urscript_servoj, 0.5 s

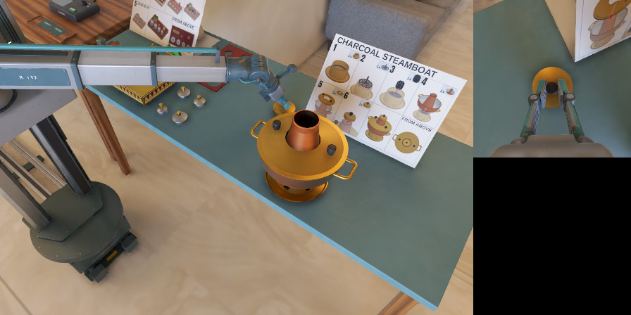R joints -45 83 195 191 14 -55 152, 685 704 48, 19 48 -86, 93 -37 0, 20. Torso joints 660. Base. Camera 1180 -148 936, -41 48 -78, 78 63 -3
servoj([-0.7877, 1.4439, 0.195, 0.191, 0.2517, -0.9526, 2.6485])
rq_move(201)
set_torso([0.660])
set_base([0.000, 0.000, 0.0000])

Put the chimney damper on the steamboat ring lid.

servoj([-0.7646, 1.5355, 0.191, 0.188, 0.2429, -1.0449, 2.6621])
rq_move(255)
